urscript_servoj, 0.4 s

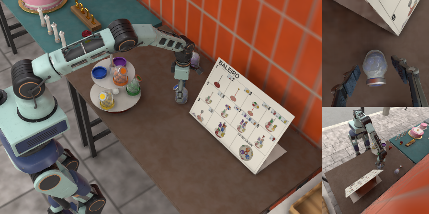R joints 18 70 19 63 -22 51 50, 658 -84 60, 0 1 -100, -72 -69 0, 80. Torso joints 407. Base. Camera -202 -1103 1463, 39 53 -75, 81 -59 0
servoj([0.3069, 1.2184, 0.3316, 1.0917, -0.3926, 0.8940, 0.8723])
rq_move(107)
set_torso([0.407])
set_base([0.000, 0.000, 0.0000])

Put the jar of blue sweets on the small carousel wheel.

servoj([0.3042, 1.2317, 0.3264, 1.0893, -0.3939, 0.8781, 0.8732])
